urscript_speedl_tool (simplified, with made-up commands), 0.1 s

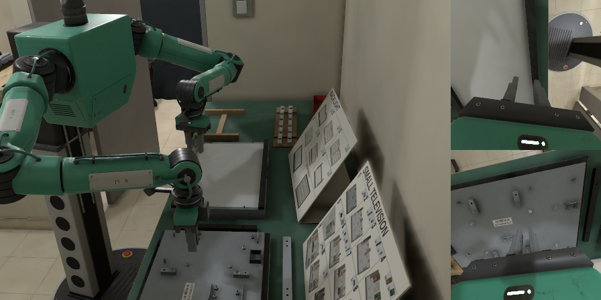R -116 696 878, 1 100 0, 11 0 99, 14. L -143 716 1421, 0 100 0, -92 0 40, 33. Base. Camera 814, -3 46 89, 100 5 0

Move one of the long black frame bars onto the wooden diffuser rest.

right: speedl(in_tool([0.000, 0.000, 0.000, 0.00, 0.00, 0.00]), a=5)
right: rq_move(223)
left: speedl(in_tool([0.140, 0.047, 0.039, 0.04, 0.00, -0.73]), a=5)
left: rq_move(179)
set_base([0.000, 0.000, 0.00])
